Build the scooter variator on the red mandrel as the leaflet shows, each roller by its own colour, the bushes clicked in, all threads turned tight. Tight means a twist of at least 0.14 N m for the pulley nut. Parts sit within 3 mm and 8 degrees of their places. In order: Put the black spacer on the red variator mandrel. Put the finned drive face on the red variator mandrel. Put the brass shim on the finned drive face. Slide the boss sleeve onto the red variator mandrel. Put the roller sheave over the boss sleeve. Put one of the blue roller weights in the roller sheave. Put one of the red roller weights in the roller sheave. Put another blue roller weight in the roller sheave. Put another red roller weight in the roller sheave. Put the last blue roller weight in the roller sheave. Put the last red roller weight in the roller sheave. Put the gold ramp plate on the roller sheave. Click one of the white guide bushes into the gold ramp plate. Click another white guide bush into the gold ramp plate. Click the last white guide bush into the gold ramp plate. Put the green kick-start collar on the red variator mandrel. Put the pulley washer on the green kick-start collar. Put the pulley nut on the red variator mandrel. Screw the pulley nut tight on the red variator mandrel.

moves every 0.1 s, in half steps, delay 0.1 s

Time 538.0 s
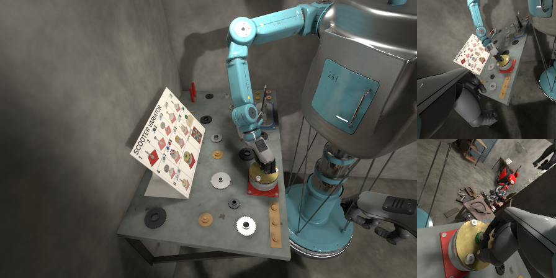C543 R533664381501600500530500405008t517529607i518561608m506544572e521563451 L569618303500600500572500430014t517473606i517432608m506456574e655569285

R500498500500546500500t501509496i502490495m500500497e512462471
R500500500500532500500m500500497 Le501504502
R500500500500528500500m500500497
R502500499500528500500e503496492
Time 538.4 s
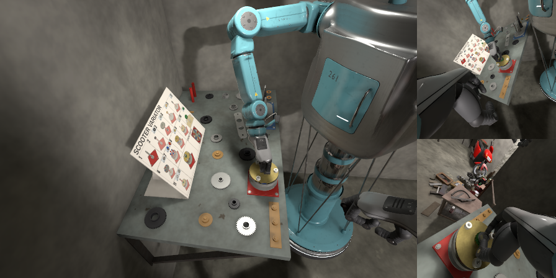C543 R533664382501600499501499400007t518530607i518561609m506544568e523558447 L569618303500600500572500430014t517473606i517432608m506456574e655570285

R502500499501528502500m500500497
R502500499500532500500t500507496i502491495m500500497e501502497
R501500497500556500500t500508496i502490495m500500497e497520504
R501500497500584500500m500501498e489552522
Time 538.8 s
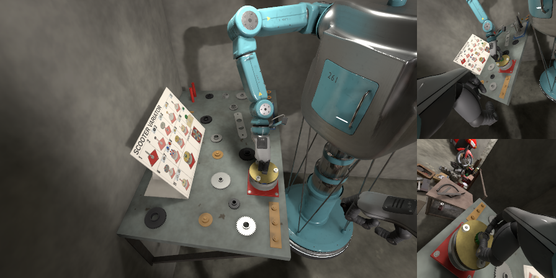C543 R533664382500600499472499404007t518530607i519561609m506544565e523559447 L569617303500600500572500430014t517473606i517432608m506456574e655569285

R503502496500598500500m500501498e490592528
R504502498502600499500e498618526
R502500499502600499500e515634515
R501502502502602499500e527618488
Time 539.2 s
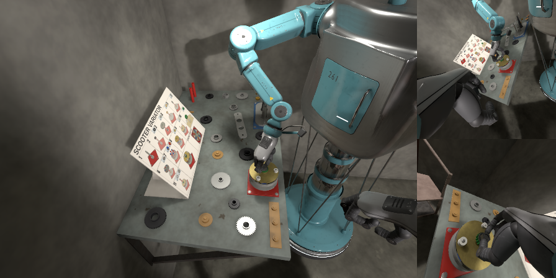C543 R533664382500600499416500445007t517531607i519560609m506545563e522581452 L569618303500600500572500430014t517473606i517432608m506456574e655570285

R501502502500602500500
R503502501500602500500
R502502499500602500500e544548441
R503502501500594500500
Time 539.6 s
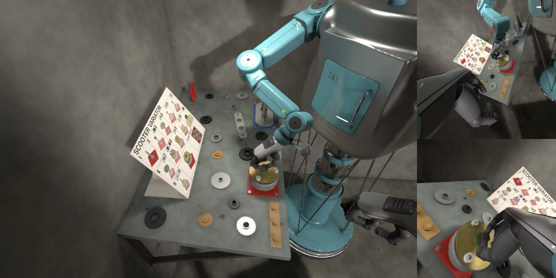C543 R533664383500600499401500516006t518531607i519560609m506545563e531596443 L569618303500600500572500430014t517473606i517432608m506456574e655570285

R503502501500560500500
R502502499
hold
Rt499504497i500493496
